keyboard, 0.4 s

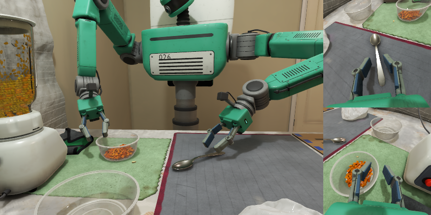R -194 192 547, 34 57 -75, -94 14 -32, 32. L 136 226 523, -71 57 -41, -50 0 86, 32. Base. Camera 266, -1 21 98, 100 3 0

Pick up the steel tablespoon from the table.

R> f18 s2 L> a3 f18 s1
